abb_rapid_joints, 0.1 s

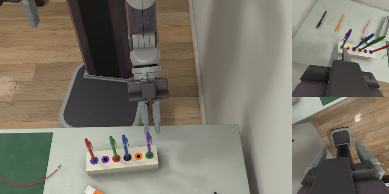R joints -29 31 9 121 0 18 29, 349 -28 268, 0 0 -100, 0 -100 0, 94. L joints 19 58 47 78 -4 -53 -1, 511 331 98, 74 19 -64, 25 -97 0, 16. Torso joints 881. Camera 920 412 847, -55 -12 -83, -16 99 -4
T_ROB_R: MoveAbsJ [-29.1,31.1,9.4,121.4,-0.1,18.1,29.3], vmax, fine, tool0;
T_ROB_R: g_MoveTo 94.0;
T_ROB_L: MoveAbsJ [19.1,57.9,46.9,78.1,-4.4,-52.9,-0.6], vmax, fine, tool0;
T_ROB_L: g_MoveTo 16.1;
Set_torso [881.3];

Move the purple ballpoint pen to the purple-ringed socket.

T_ROB_R: MoveAbsJ [-29.1,30.9,9.5,121.8,-0.1,17.9,29.2], vmax, fine, tool0;
T_ROB_L: MoveAbsJ [19.0,57.5,47.0,78.5,-4.3,-53.0,-0.6], vmax, fine, tool0;
